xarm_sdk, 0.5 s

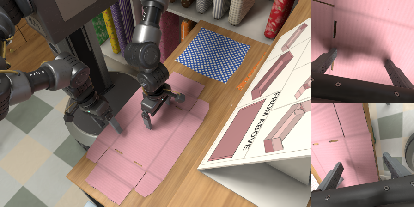R 450 -233 23, 42 6 -91, -90 -13 -42, 91. L 540 -81 15, 1 0 -100, 15 -99 0, 110. Base. Camera 953 -442 887, -43 37 -83, 73 68 -8
right.set_servo_cartesian([449.6, -233.4, 22.5, -155.1, 0.0, -81.5])
right.set_gripper_position(703)
left.set_servo_cartesian([539.7, -80.7, 15.0, -180.0, -0.5, 8.5])
left.set_gripper_position(849)
base.move(0.0, 0.0, 0.0)

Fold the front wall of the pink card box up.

right.set_servo_cartesian([458.7, -232.5, 22.2, -155.2, 0.0, -81.5])
left.set_servo_cartesian([537.8, -81.0, 9.8, -180.0, -0.1, 8.5])
left.set_gripper_position(850)
